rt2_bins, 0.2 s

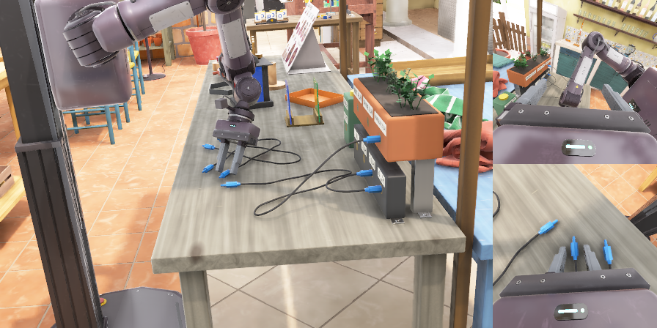R 345 -181 819, -41 -40 -82, -70 71 0, 34. L 449 80 1235, -6 -98 -19, -98 2 18, 110. Base. Camera 155 -1510 1342, 17 92 -36, 98 -21 -8

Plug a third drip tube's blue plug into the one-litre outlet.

0 127 127 126 128 128 128 177 128 128 128 128 128 128 0 128 128 128
